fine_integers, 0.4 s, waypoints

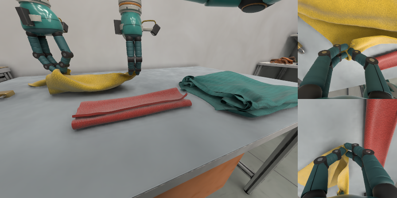R 523 -81 235, 0 1 -100, -100 3 0, 0, tips 0 -12 144, 12 1 146, -12 1 145. L 566 140 246, 0 -1 -100, -36 -93 1, 0, tips 0 9 146, 12 -6 147, -12 -4 147. Base. Head -17 26. Camera 183 -27 294, 86 -27 -44, -30 -95 0
52283,-8059,23507,-21905,22468,135,0,0,-1209,14446,1151,61,14604,-1152,149,14511,56559,14009,24614,30781,-5758,-12,0,0,877,14578,1151,-570,14693,-1151,-442,14678,0,0,0,-3017,4510

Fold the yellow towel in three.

53214,-8248,29216,-21810,22564,124,0,0,1279,13037,1151,-1950,13432,-1152,-1598,13529,55336,14188,29966,31128,-3876,-12,0,0,-1908,12869,1151,1702,13507,-1151,1738,13450,53,25,9,-3008,4510
